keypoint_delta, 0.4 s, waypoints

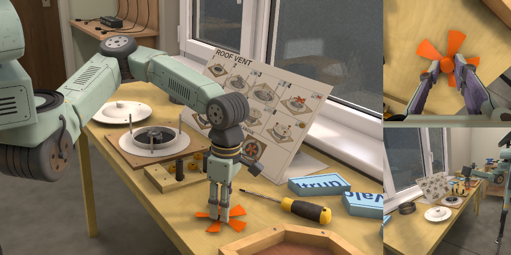R 78 540 759, 0 100 0, -43 0 -90, 28. Base. Camera 568, 0 40 92, 100 -1 0

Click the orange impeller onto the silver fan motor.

R500411500493501488505501513 B500500500
